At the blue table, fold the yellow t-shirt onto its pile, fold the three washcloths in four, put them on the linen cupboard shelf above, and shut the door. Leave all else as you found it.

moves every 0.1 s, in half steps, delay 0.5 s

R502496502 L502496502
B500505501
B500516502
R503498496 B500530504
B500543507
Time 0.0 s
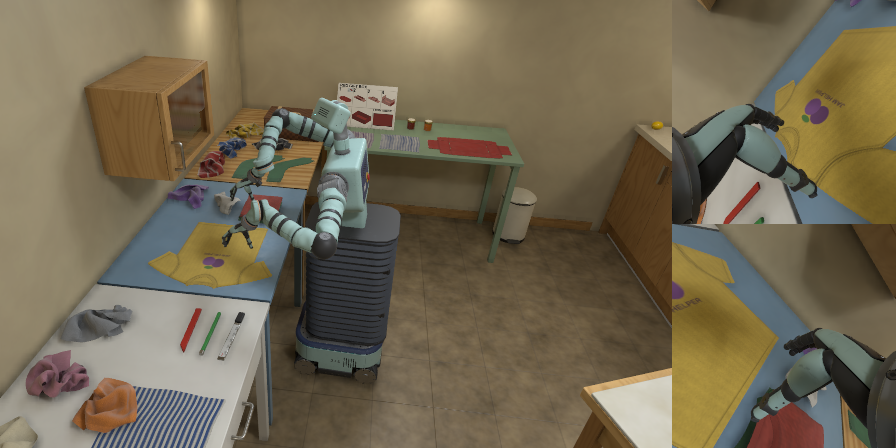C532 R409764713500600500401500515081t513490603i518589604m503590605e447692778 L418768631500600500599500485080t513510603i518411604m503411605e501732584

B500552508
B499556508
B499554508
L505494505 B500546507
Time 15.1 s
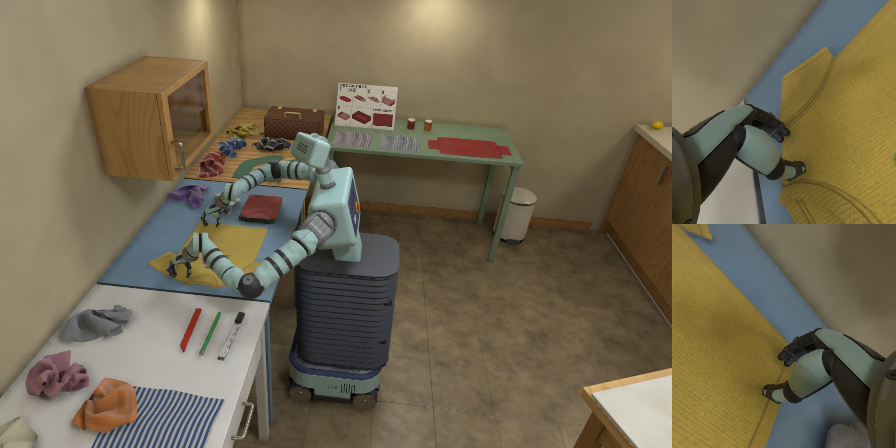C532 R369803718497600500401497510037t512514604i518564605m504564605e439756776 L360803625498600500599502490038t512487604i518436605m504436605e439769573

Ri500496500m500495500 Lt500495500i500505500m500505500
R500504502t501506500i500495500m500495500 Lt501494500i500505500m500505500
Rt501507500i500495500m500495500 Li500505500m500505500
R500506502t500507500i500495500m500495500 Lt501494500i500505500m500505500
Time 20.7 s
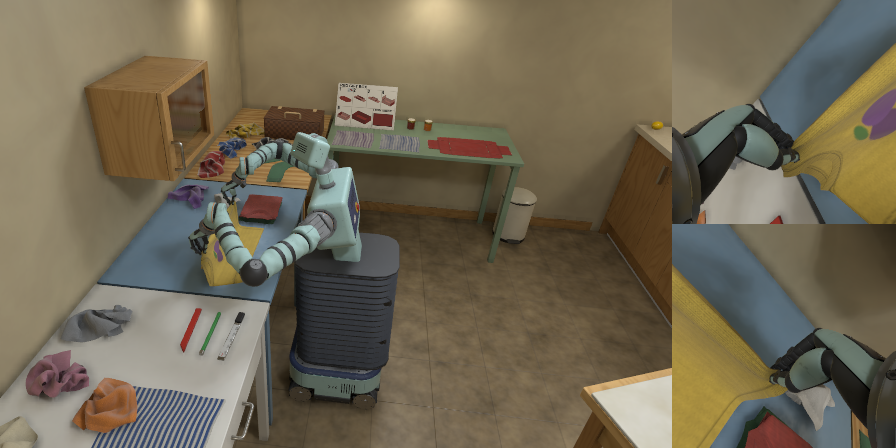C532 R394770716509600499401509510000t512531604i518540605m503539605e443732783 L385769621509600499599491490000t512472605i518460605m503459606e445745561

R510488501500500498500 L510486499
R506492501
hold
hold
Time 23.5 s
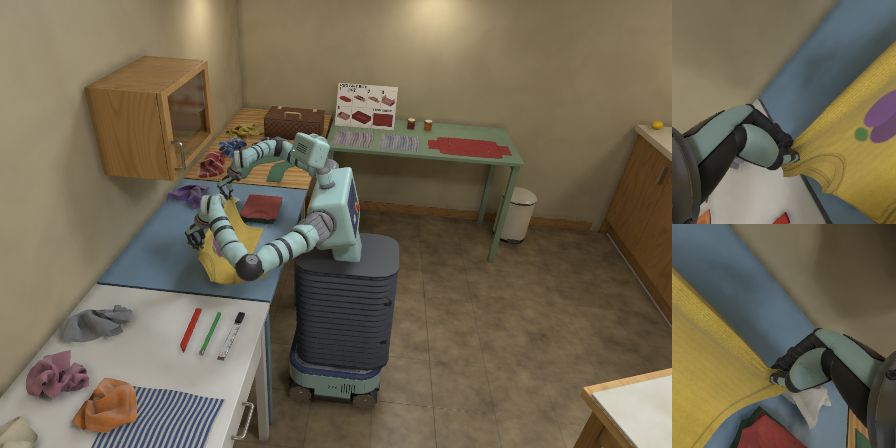C532 R390765716515599499402515511000t512531604i518540605m503539605e441729781 L381765622515599498598485490000t512472605i518460605m503459606e440743564

R471526504500500500500 L471524504500500500500
R473526505500500500500 L473526505500500500500
R475528505500500498500 L473528503500500498500
R475530505 L475530503
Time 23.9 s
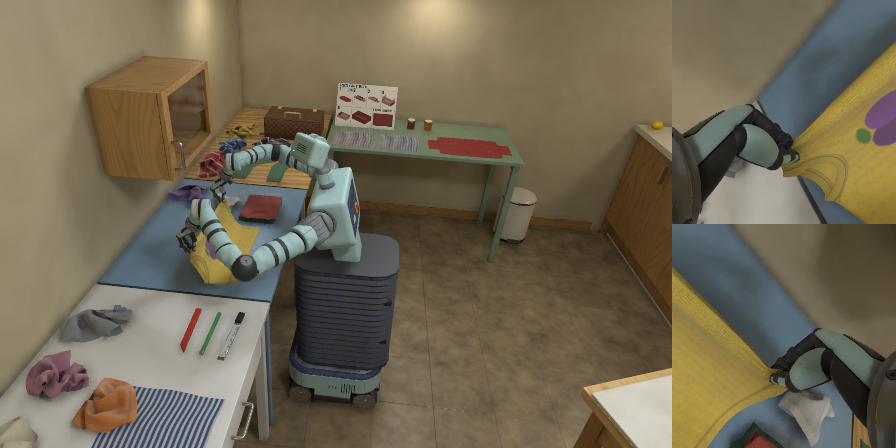C532 R382770717516599499402516511000t512531604i518540605m503539605e439733778 L372770623516599499598484490000t512472605i518460605m503459606e436747569

R473530503500500500500 L475530505500500500500
R475530503498500498500 L475530505498500498500
R475528505 L475530505
R473528505500500498500 L473528505500500498500
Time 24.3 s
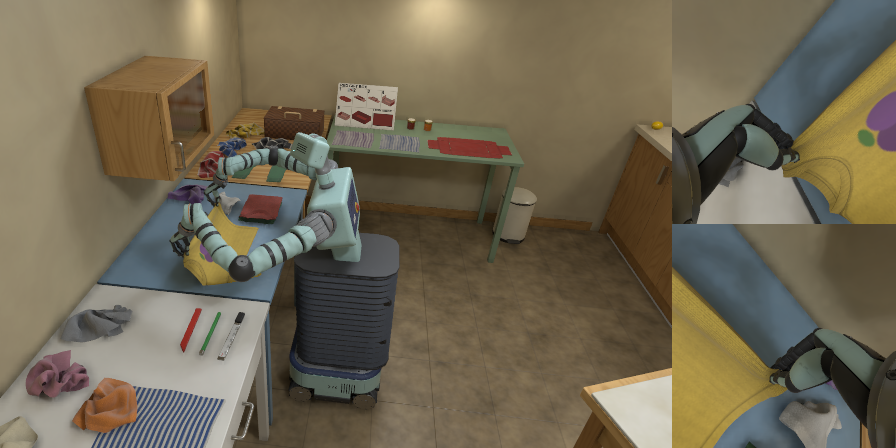C532 R375776718517598498402518511000t512531604i518540605m503539605e437738775 L365776624517598498598482490000t512472605i518460605m503459606e433751573

R475528505500500498500 L473528503500500498500
R475530503500500498500 L475528503498500498500
R475530505500500498500 L475528503
R475528505 L475528505500500498500
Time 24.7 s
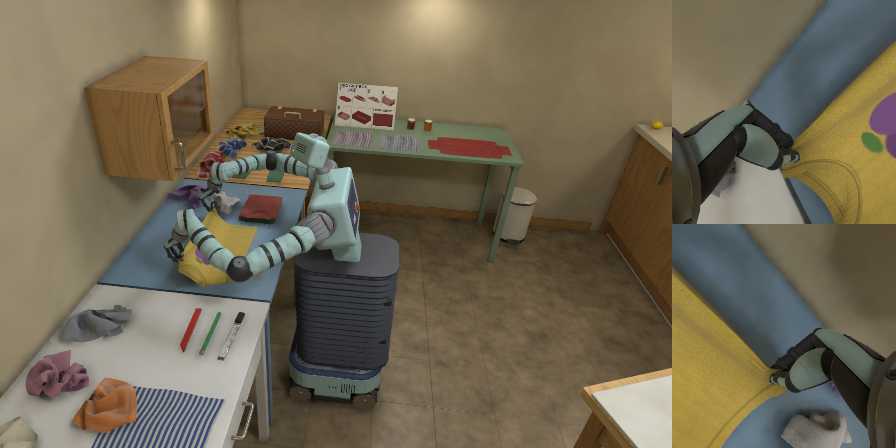C532 R368784719520598498403520511000t512531604i518540605m503539605e435743771 L359783624520598498597480490000t512472605i518460605m503459606e430755578

R477526503500500500500 L477526505
R481524504500500498500 L480522501
R483518504 L484518502498500500500
R488514502 L490514503
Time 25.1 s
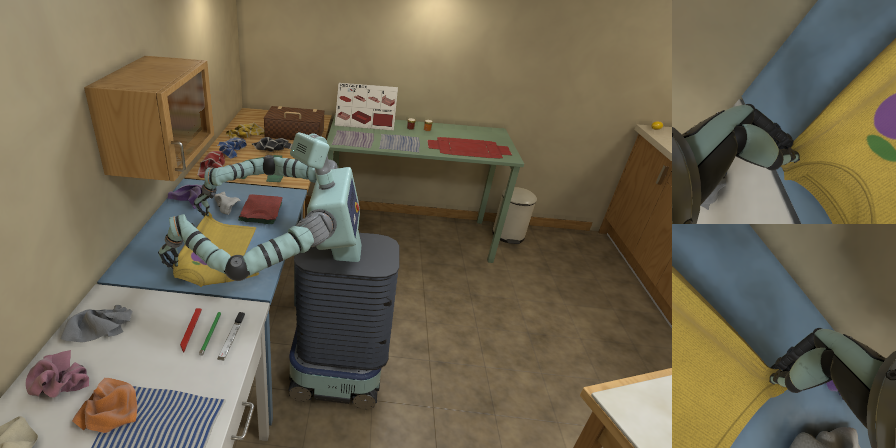C532 R362791719522598498403522510000t512531604i518540605m503539605e433747766 L353791625522597498597478490000t512472605i518460605m503459606e427758584

R494510501 L494508503500500500500
R498504502500500500500 L496504501
R500500502
L502498500
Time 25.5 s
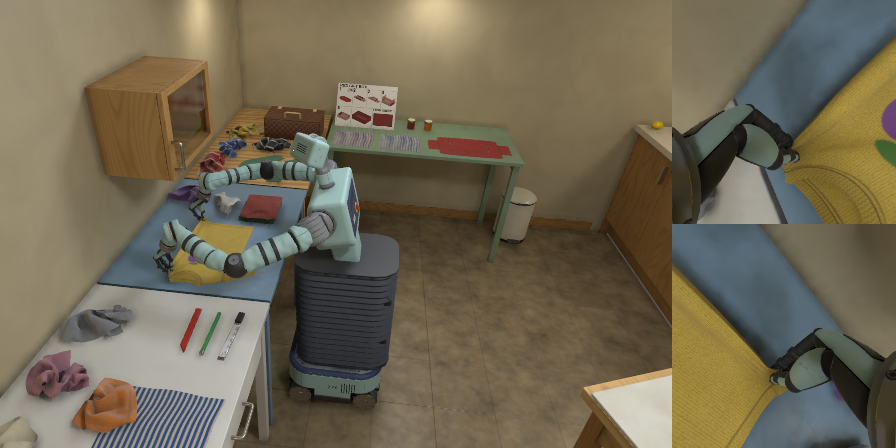C532 R356797720524597498403524510000t512531604i518540605m503539605e431750761 L347797626524597498597476490000t512472605i518460605m503459606e424760589

hold
hold
hold
hold
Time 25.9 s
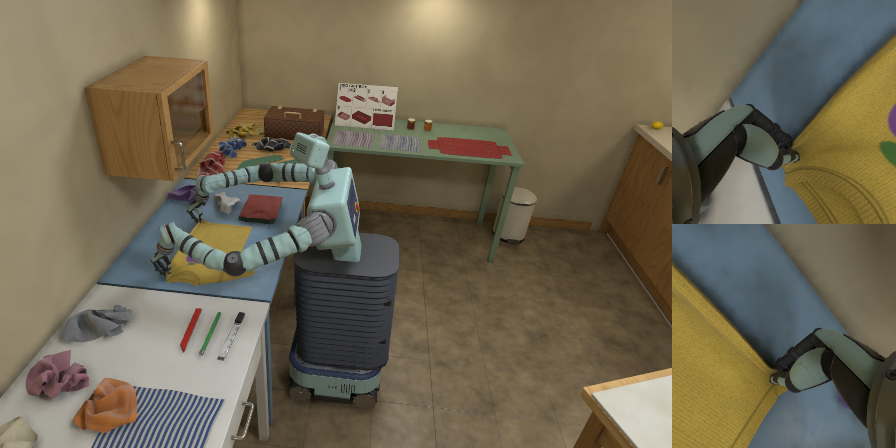C532 R354800720524597498404524510000t512531604i518540605m503539605e431751757 L345800626524597497596476490000t512472605i518460605m503459606e423761592

hold
R502496500t505534481i497479487m502489493 L502496500t505463481i497521488m501512493
R500496500t503515493i499498498m501504499 L500496502t503482493i499503498m500497498
R498496502t501491499i500518501m500521501 L498496502t501506499i500481501m500478501
R498496502t501481500i500523501m500524501 L496494501t501516500i500476501m500477500
R498496502t501476501i499523499m500518499 L496494501t501521500i500478499m500481499
R498494502t500486501i500514499m501511499 L498494502t500514500i500486499
R496494501t500495500i500505499 L498494502t500505500i500494500
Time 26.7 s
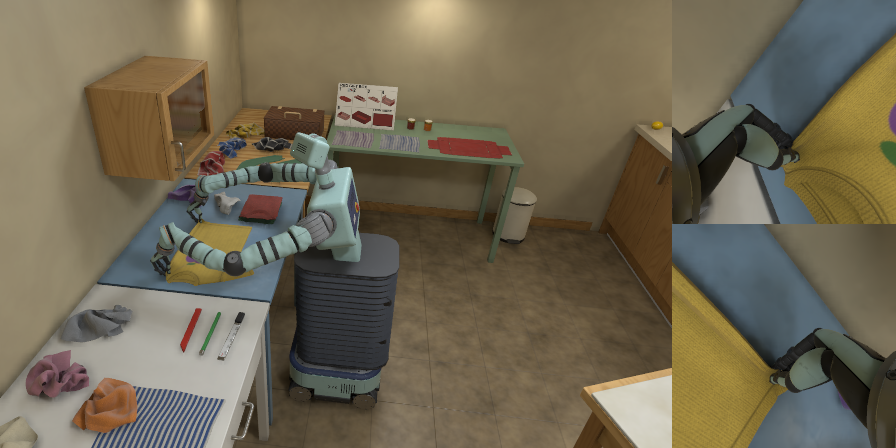C532 R354800720524597498404524510000t512531604i518540605m503540605e431751757 L344800626524597497596476490000t512472605i518460605m503459606e423761593

R496494501m500502500 L498494502i500498500
R498496502498500502500 L498496502t500499500
L500496502
R504496503500500500500 L502496502
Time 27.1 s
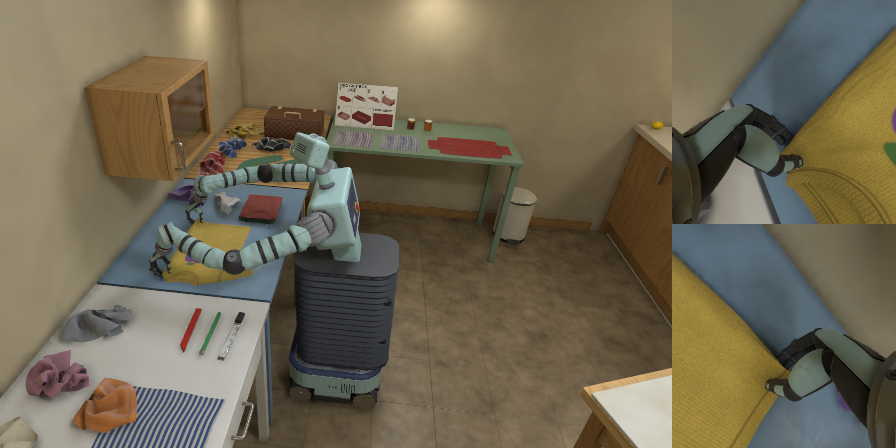C532 R352800720524597498404524510033t513517604i518562606m503562606e430751756 L343800626524597497596476490033t513484605i518439606m503437606e422760594

R504494501
hold
hold
hold
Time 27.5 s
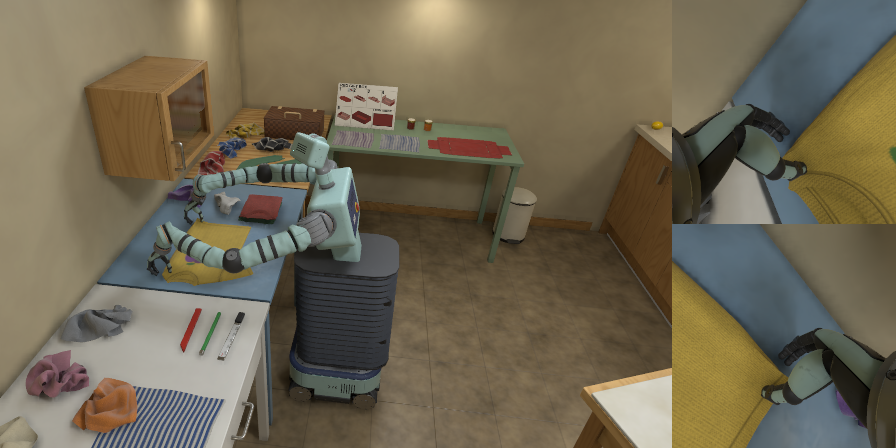C532 R351800720524597497404524510043t513511604i518567605m503567605e430751754 L342800626524597497596476490043t513489604i518433605m503433605e422759596

hold
hold
hold
R506496501
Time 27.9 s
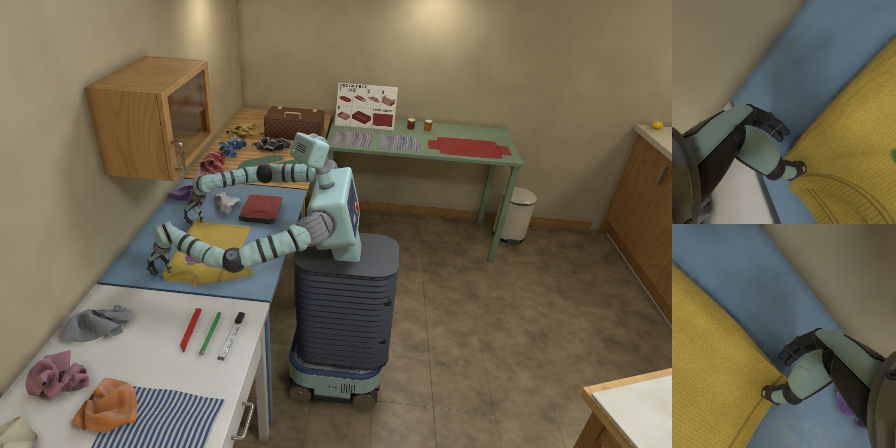C532 R351800720524597497404524510043t513511604i518567605m503566605e430751754 L341800626524597497596476490042t513488604i518433605m503433605e422759596

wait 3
R500486502500500502500 L502484500500500502500
R498472502501500506500 L500472502501500506500
R502456502501500510500 L500456502501500510500
R510444501502500514500 L508442501500500512500
R531438498502500514500 L528436500502500514500
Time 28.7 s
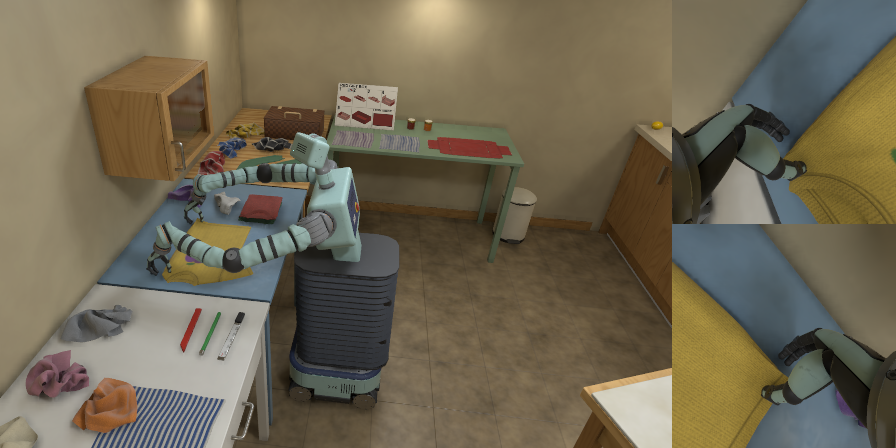C532 R351800720524597497404524510043t513511604i518567605m503566605e430751754 L341800626524597497596476490042t513488604i518433605m503433605e422759596

R553442495500500512500 L551442497502500512500
R569460495501500510500 L565458495503500510500
R575478494501500510500 L573476494501500510500
R573492494501500506500 L573492494501500508500
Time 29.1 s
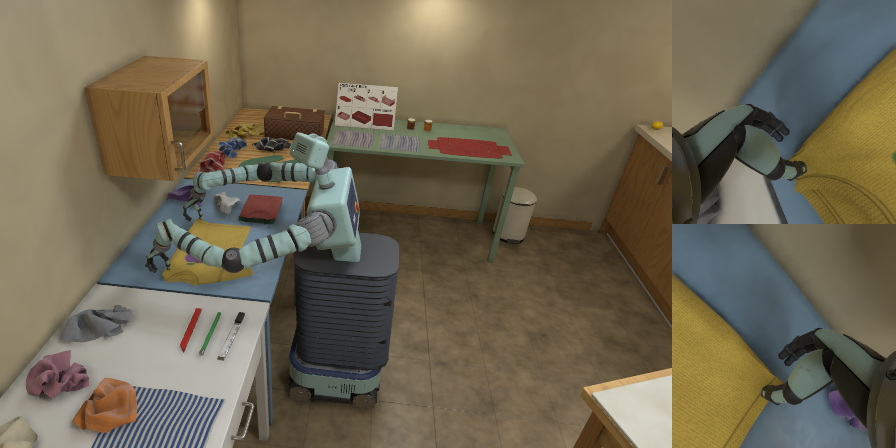C532 R350795721520598498403520510043t513511604i518567605m503566605e430749756 L341795626520598498597480490042t513488604i518433605m503433605e422758594

R571498493499500504500 L571498493501500504500
R574504492499500504500 L573502496501500504500e538508459
R578506492501500504500 L575506496499500504500
R577510494501500504500 L573508494499500504500
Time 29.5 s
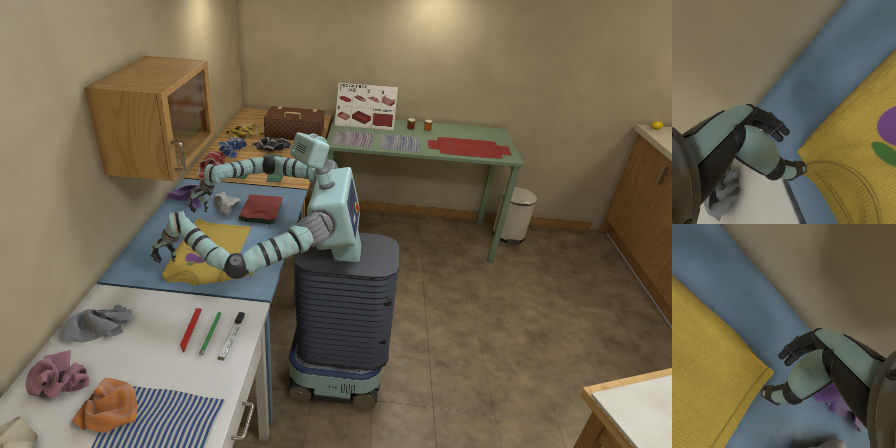C532 R359784720509600499401509510043t513511604i518567605m503566605e434745769 L349784626510600499599490490042t513488604i518433605m503433605e427757582

R571512493499500504500 L569510495501500504500
R553510495 L553510497
R535508497500500500500 L534508499500500500500
R516504498 L516504500
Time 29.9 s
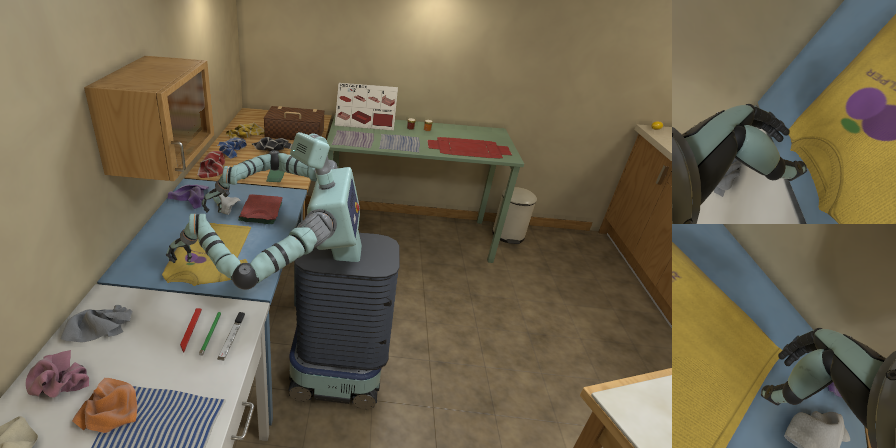C532 R375783718503600499401503510043t513511604i518567605m503566605e439745778 L365783624504600500599496490042t513488604i518433605m503433605e437758570

R506500501
hold
L504496501
R504500501 L504500501
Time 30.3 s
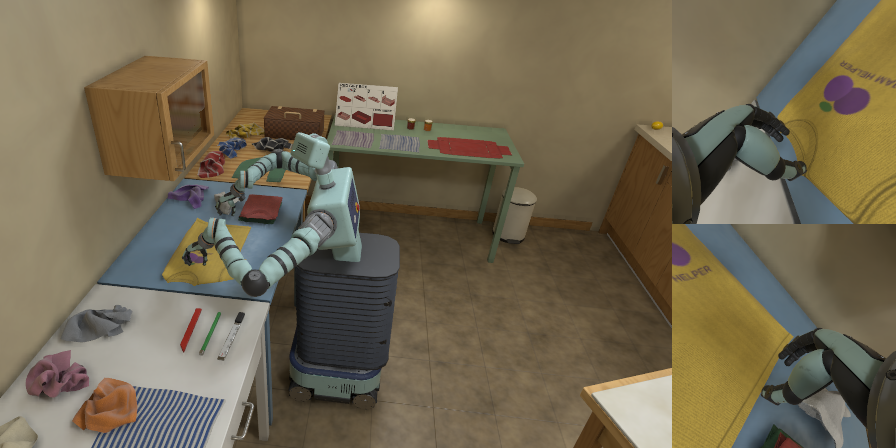C532 R389786716499600500401499510043t513511604i518567605m503566605e443745783 L379786623500600500599500490042t513488604i518433605m503433605e446757562

R506514501 L508514499
R510530501500498502500 L514530500500500502500
R512544502501498504500 L516544500
R514550502 L518550498502498502500
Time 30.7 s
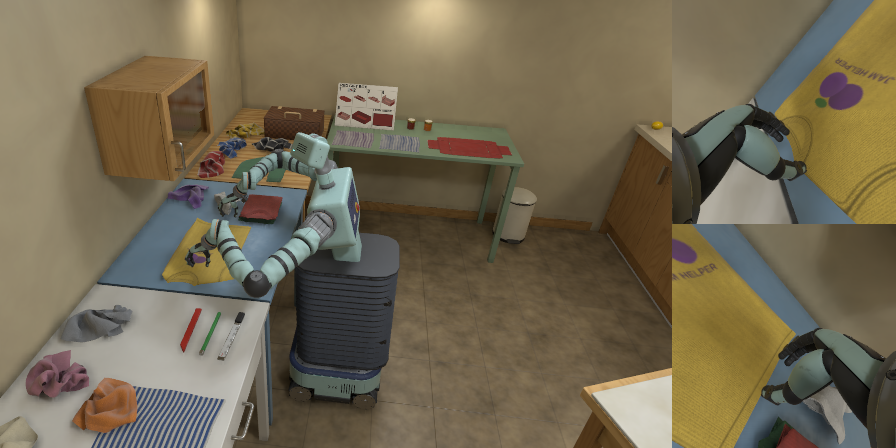C532 R391787716500600500401500510043t513511604i518567605m503566605e443745784 L380787623500600500599500490042t513488604i518433605m503433605e447757561

R514546502500500502500 L518546498502498502500
R512538502500500502500 L516536498
R508520501 L512520502
R504504501500500502500
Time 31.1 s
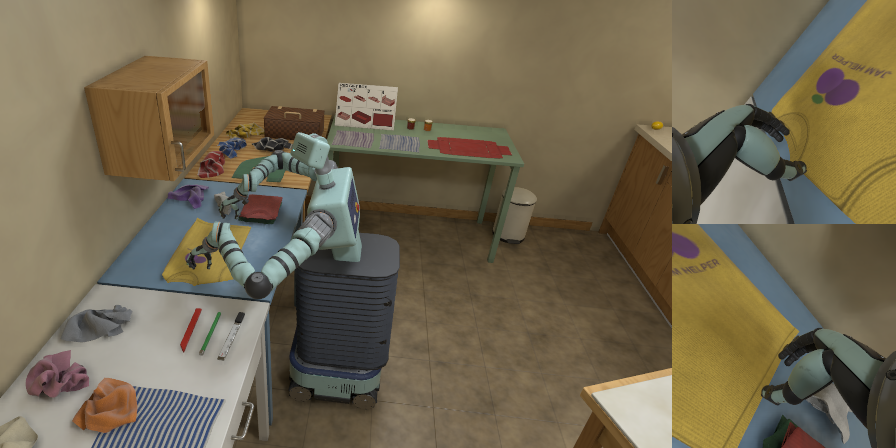C532 R392790716499600500400499510043t513511604i518567605m503566605e444748784 L382790623500600500599500490042t513488604i518433605m503433605e449759560

L502498500
hold
hold
hold
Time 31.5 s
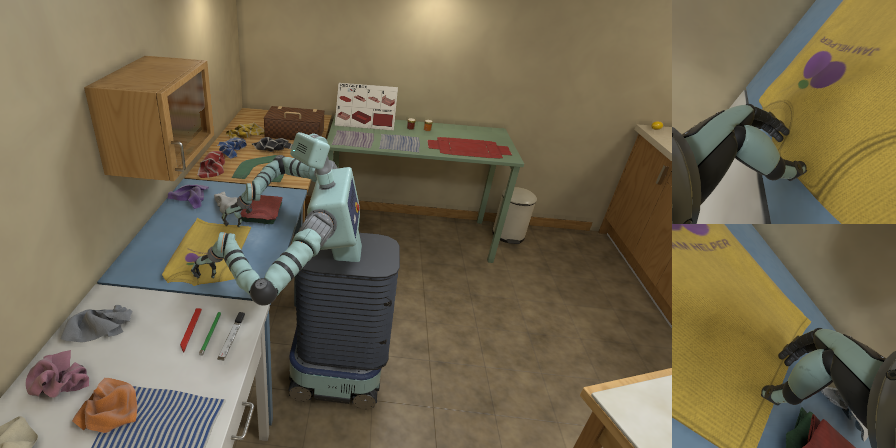C532 R394801717497600500400497510043t513511604i518567605m503566605e445754785 L385801622498600501600502491042t513488604i518433605m503433605e453764559

hold
R500496502
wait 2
R502498500
hold
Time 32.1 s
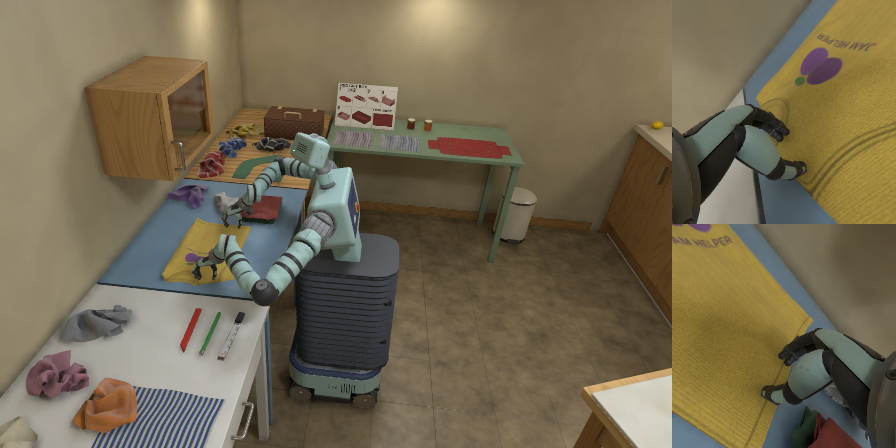C532 R395802716497600500401497509043t513511604i518567605m503566605e446755785 L386802622499600501600501491042t513488604i518433605m503433605e453765559

R502498500
R502500500 L502500500
R502504500 L502502500
R502504500 L502502502
R502506500 L502502502
R502504502
hold
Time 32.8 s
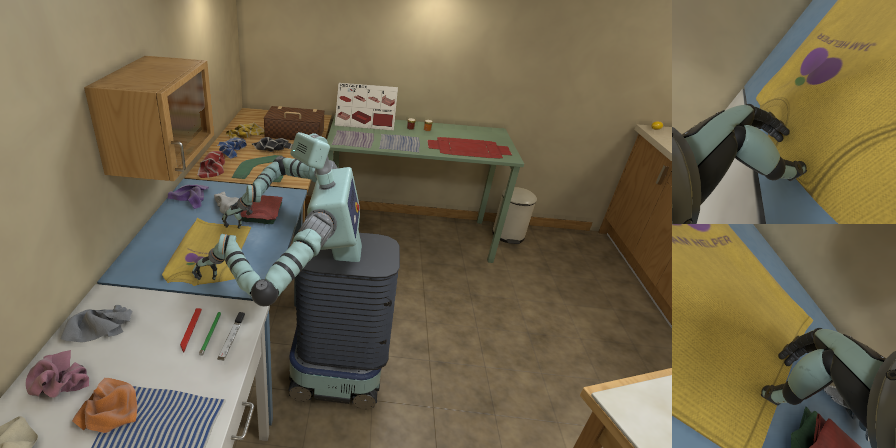C532 R394802717497600500401497510043t513511604i518567605m503566605e445755785 L386802622499600500600501491042t513488604i518433605m503433605e453765559

Rt500500501 Li500501500
hold
Lt500500501
hold
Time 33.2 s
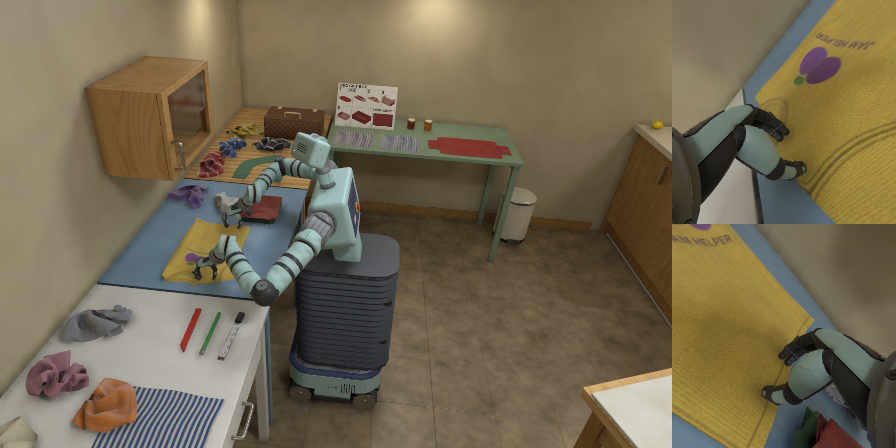C532 R394803716497600500401497509042t512512604i518567605m503566605e445756785 L386803623498600500600502491042t513488604i518433605m503433605e453765559

Li500500501m500501501
R502504500
L500502500500500502500
Lm501500500
Li500500499
Rt500505500i500496500m500495500 L502502500t500495500i500507500m500506500
Li500506500
Ri500496500m500495500 Li500505500m500506500
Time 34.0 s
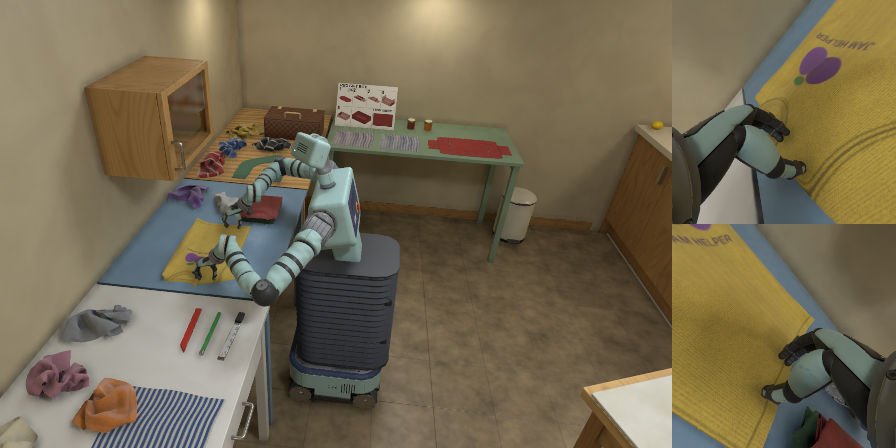C532 R394802716497600500400497510042t513512605i518567605m503566605e445756785 L386802623499600500600501491041t512488605i518433606m503434606e453765559

R500502502t500505499i500496500m500495500 Lt500494499i500507499m500506499
Ri500496500m500495500 Li500507500m500506500
R500504502t500505500i500496500m500495500 Lt500494500m500505500
Rt500504500i500496500m500495500 L500500500t500495500i500505500m500505500
Rm500495500 Lt500495500i500507500m500505500
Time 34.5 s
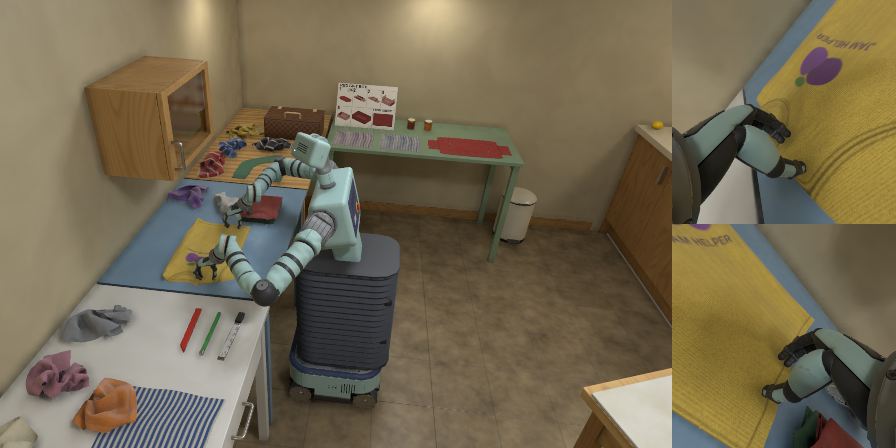C532 R394802716497600500400497509038t512513605i518564605m503563605e445756785 L386802623498600500600502491036t512487605i518438606m504438606e453765559

Rt500505500i500497500m500495500 Lt500494500i500507500m500505500
Ri500497500m500495500 L502502500t500494500i500507500m500505500
Rt500505500i500497500m500495500 Lt500494500i500507500m500505500
Rt500505500i500497501m500495500 Lt500494500i500508499m500505500
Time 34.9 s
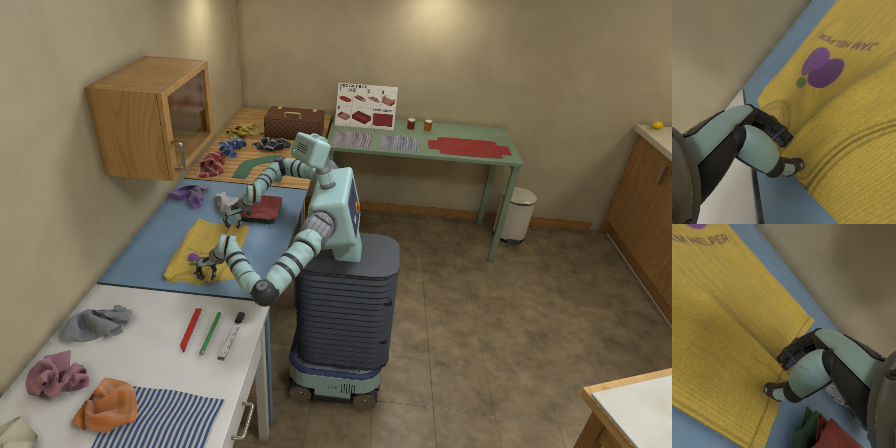C532 R394803716497600500400497509030t512516604i518560605m503558605e445756785 L386802623498600500600502491025t512483605i518445606m504445605e453765559

R500506500t500506500i500497501m500495500 Lt500493500i500508498m500505500
Rt500506500i500496500m500494500 Lt500493500i500507498m500506500
R502506502t501502500i500494500m500494500 Lt500492500m500506500
R500504502i500494500m500494500 Lt500497499m500506499
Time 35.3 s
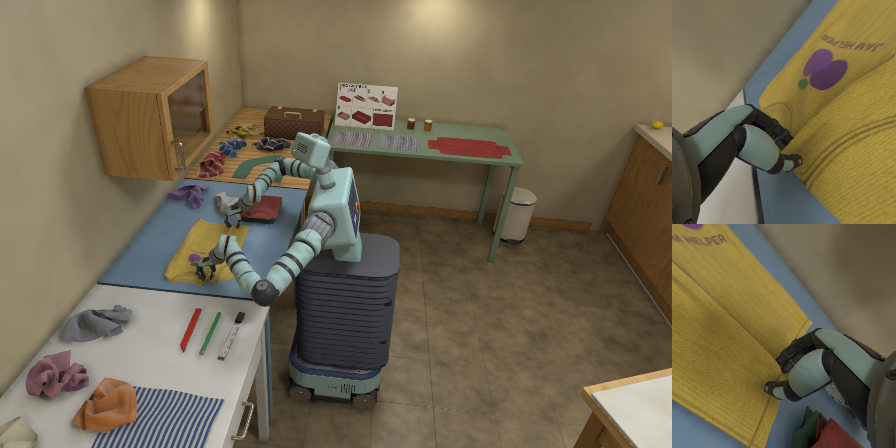C532 R394802716497600500400497509023t512518604i518556605m503552605e445756785 L386802622498600500600502491014t513478605i518452606m504451605e453765559

R500504502i500494500m500494500 L500502500t501480493i498511495m500506496
Ri500494499m500495499 Lt504466484i496520489m501511493
Ri500494499 Lt506457475i495526483m501514491
Ri500495499 Lt506458476
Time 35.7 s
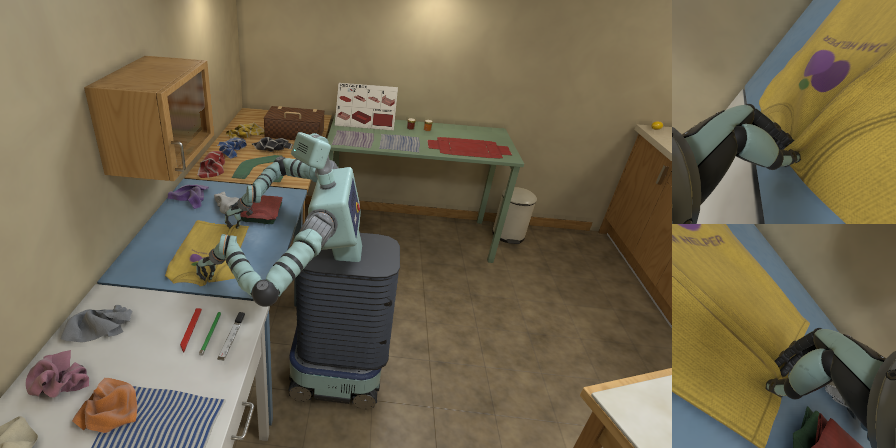C532 R394802716497600500400497509015t512522605i518551606m503546606e445756784 L386802622498600500600502491003t513473606i518459605m504456606e453765559

Ri500496499
Rt501511498i499496498m501497499
Rt502526492i498487494m501492496
R502502502t504537483i498480488m501488493
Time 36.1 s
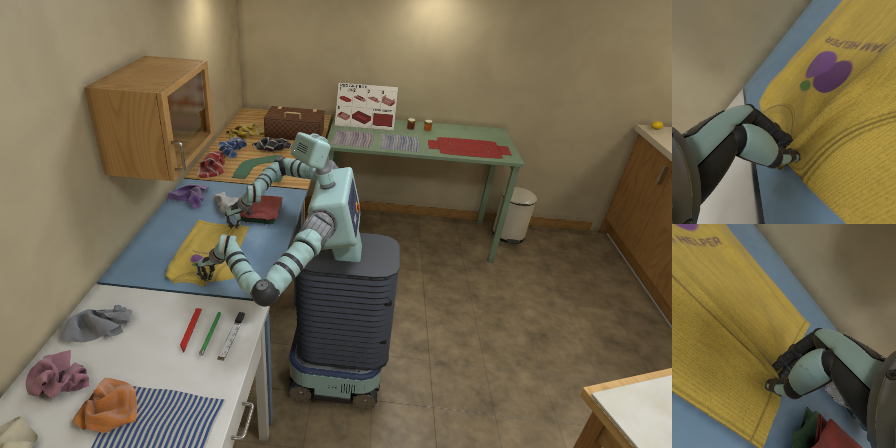C532 R394802716497600500401497509008t513521605i518544606m503539606e445756785 L386802623498600500600502491000t512472606i518459605m503459605e453765559

Rt505537480i497478486m501488491
Rt505537480i497477486
R502504500m501487492
Rt505537480
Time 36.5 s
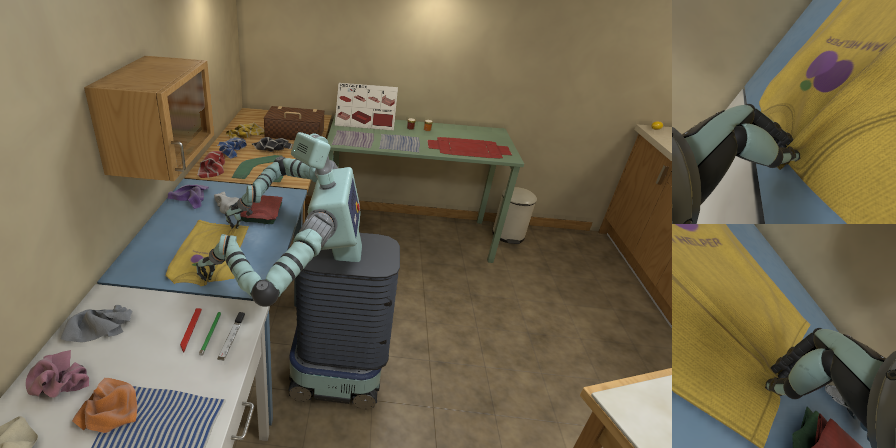C532 R394802716497600500400497509004t513522605i518540605m503538605e445756785 L386802622498600500600502491000t513471605i519459605m504459606e453765559

Ri497476485
Rt505538480i496476485
L500504500
R502502502t505538479
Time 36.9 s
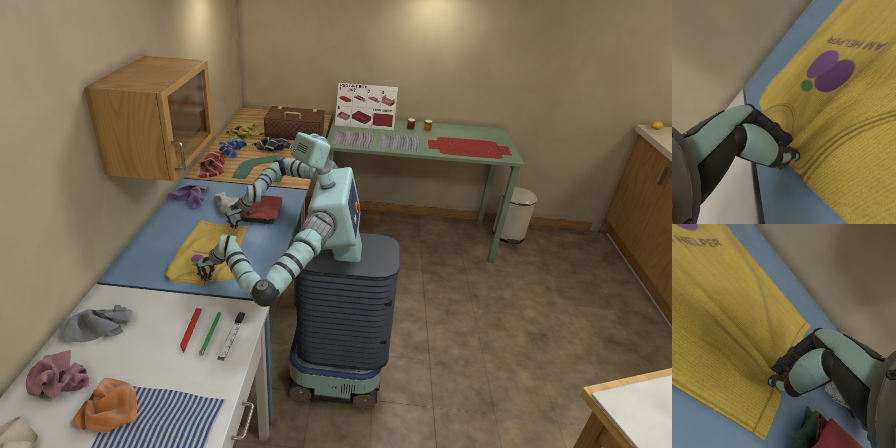C532 R394803717497600500401497510000t513527604i518539605m504538605e446756785 L386802622498600500600502491000t513471605i519459605m504459606e453765559

Ri496476484 L502502502
hold
hold
hold
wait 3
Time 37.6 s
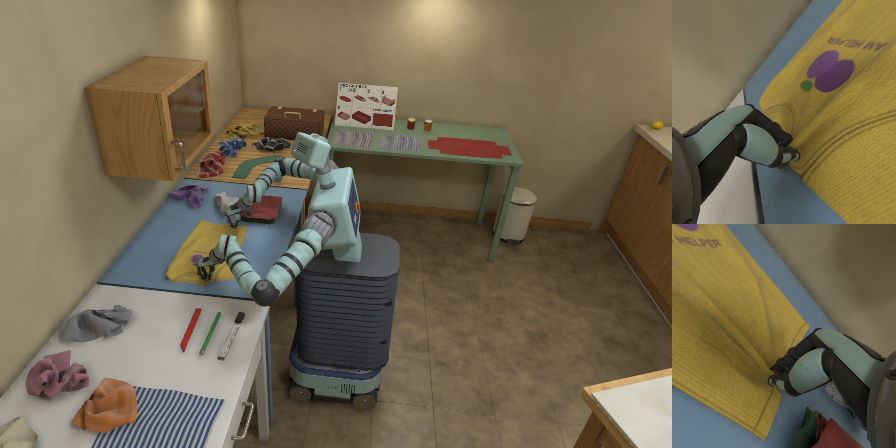C532 R394803716497600500401497510000t513527604i518539604m504538605e446756785 L386802622498600500600502491000t513471605i519459605m504459606e453765559

hold
R500498502 L500496500
R498490502 L498488500
R496478501 L496476501500502502500
R494464503t505538479 L494464501
R490454503500500502500 L490454501499500504500
R486450502501502504500 L484450502501500506500
R479452503501502504500 L477450503501500506500i495527483
R473452505501500506500 L473450503501500506500
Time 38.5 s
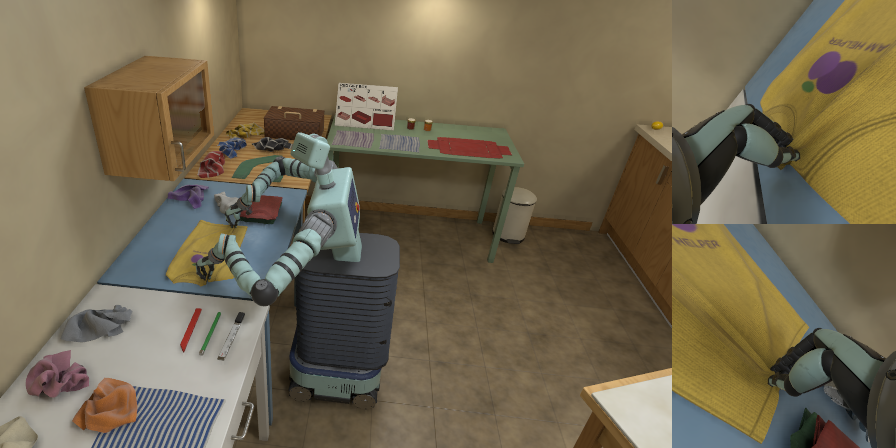C532 R393801717497600500401497510000t513527604i518539604m504538606e445755785 L385801622498600500600502490000t513471605i519459605m504459606e453765559

R469454506499500506500 L469452504499500506500
R467454506499500506500 L467454504499500506500
R469456506501500508500 L467456504501500506500
R467456506501500508500 L467456504501500508500
